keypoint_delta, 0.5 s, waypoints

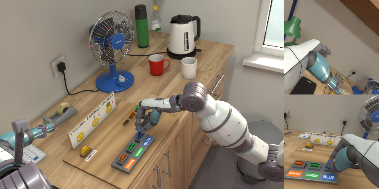R -64 786 838, -47 86 -19, -71 -24 66, 0, tips 22 47 153, 25 67 155, 9 56 79. L -306 416 459, 4 37 93, 100 -1 -4, 119, tips 21 13 152, 30 -130 154, 6 -130 154. Camera 873, -5 60 80, 100 8 0

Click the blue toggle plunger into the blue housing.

R501508500498498499498498499t501507498i501493498m500499501 L500500500
